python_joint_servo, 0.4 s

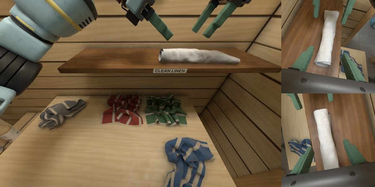R joints 145 31 -72 61 -63 110 -44, 564 -193 1214, 0 43 -90, 100 0 0, 68. L joints 133 10 -60 66 -67 80 -27, 554 -77 1211, -1 -77 -64, -100 1 0, 64. Torso joints 355. Base. Head 0 42. Camera 218 -3 1262, 74 0 -67, 0 -100 0
right.servo_j([2.531, 0.537, -1.253, 1.063, -1.098, 1.912, -0.773])
right.gripper.move(0.068)
left.servo_j([2.323, 0.183, -1.046, 1.157, -1.169, 1.388, -0.463])
left.gripper.move(0.064)
torso.move(0.355)
base.move(0.000, 0.000, 0.000)
head.move(-0.002, 0.732)

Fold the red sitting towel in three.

right.servo_j([2.532, 0.537, -1.252, 1.067, -1.097, 1.911, -0.770])
left.servo_j([2.322, 0.186, -1.045, 1.162, -1.169, 1.387, -0.460])
base.move(-0.053, 0.041, 0.000)
head.move(-0.004, 0.732)
